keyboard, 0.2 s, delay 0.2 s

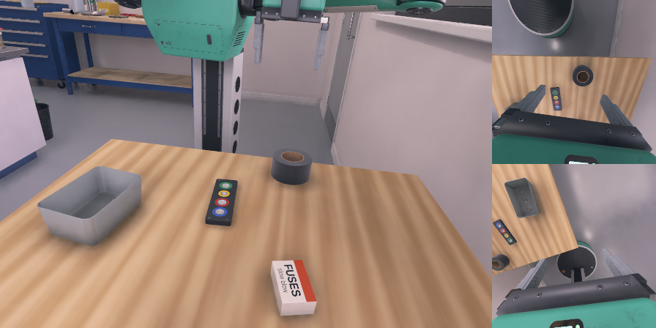R -368 27 656, 0 100 0, -96 0 29, 110. L 90 101 646, 0 100 0, 96 0 -29, 110. Camera 353, 3 47 88, 100 -6 0

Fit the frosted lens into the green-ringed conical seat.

L> a7 f3 s3 q3 x33
